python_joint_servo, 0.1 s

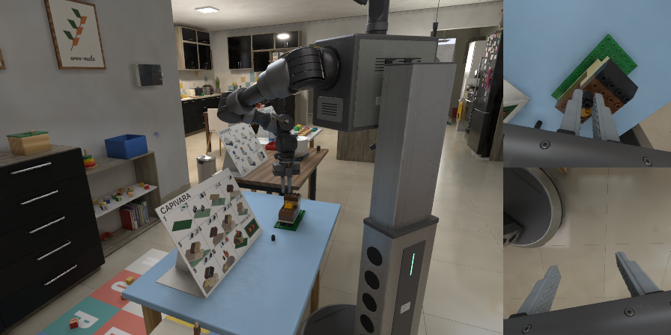R joints 65 66 -121 130 -50 -39 -89, 241 -380 141, 0 0 -100, 78 -63 0, 74. L joints 71 19 -116 117 -69 -30 -12, 337 147 138, 0 0 -100, -32 -95 0, 14. Torso joints 888. Base. Camera -670 797 619, 86 -41 -30, -44 -90 -3
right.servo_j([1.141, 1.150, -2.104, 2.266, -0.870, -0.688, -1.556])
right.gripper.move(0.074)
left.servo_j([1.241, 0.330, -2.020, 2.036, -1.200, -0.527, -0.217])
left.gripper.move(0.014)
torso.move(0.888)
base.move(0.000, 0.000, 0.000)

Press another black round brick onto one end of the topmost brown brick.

right.servo_j([1.141, 1.151, -2.103, 2.266, -0.868, -0.689, -1.558])
left.servo_j([1.226, 0.330, -2.023, 2.015, -1.188, -0.536, -0.238])
left.gripper.move(0.000)
